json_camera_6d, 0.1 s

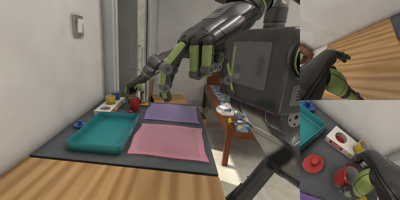R -81 4 1040, -2 96 27, -99 -6 13, 46, tips 15 13 125, 24 74 126, 6 75 125, -10 41 66, -21 39 60. L 81 -16 342, -2 96 28, 96 -6 28, 96, tips 15 12 123, 24 -105 124, 6 -106 125, -10 -40 66, -21 -39 60. Base. Camera 346, 2 -96 -28
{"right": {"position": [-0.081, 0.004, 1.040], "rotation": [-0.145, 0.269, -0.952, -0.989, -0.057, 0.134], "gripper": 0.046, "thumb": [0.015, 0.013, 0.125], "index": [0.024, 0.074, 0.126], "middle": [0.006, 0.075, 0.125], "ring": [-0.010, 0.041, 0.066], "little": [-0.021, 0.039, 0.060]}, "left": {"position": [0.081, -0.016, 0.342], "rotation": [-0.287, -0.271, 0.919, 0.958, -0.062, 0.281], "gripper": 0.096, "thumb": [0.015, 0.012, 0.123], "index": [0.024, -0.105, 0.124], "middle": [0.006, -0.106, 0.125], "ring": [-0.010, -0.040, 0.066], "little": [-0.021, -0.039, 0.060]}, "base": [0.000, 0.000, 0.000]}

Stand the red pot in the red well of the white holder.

{"right": {"position": [-0.106, -0.015, 1.026], "rotation": [-0.144, 0.269, -0.952, -0.989, -0.057, 0.133], "gripper": 0.028, "thumb": [0.017, 0.039, 0.120], "index": [0.023, 0.066, 0.124], "middle": [0.006, 0.063, 0.122], "ring": [-0.010, 0.041, 0.063], "little": [-0.020, 0.039, 0.057]}, "left": {"position": [0.081, -0.016, 0.342], "rotation": [-0.287, -0.271, 0.919, 0.958, -0.061, 0.282], "gripper": 0.096, "thumb": [0.015, 0.012, 0.123], "index": [0.024, -0.106, 0.124], "middle": [0.005, -0.106, 0.125], "ring": [-0.010, -0.041, 0.066], "little": [-0.021, -0.039, 0.060]}, "base": [0.000, 0.000, 0.000]}
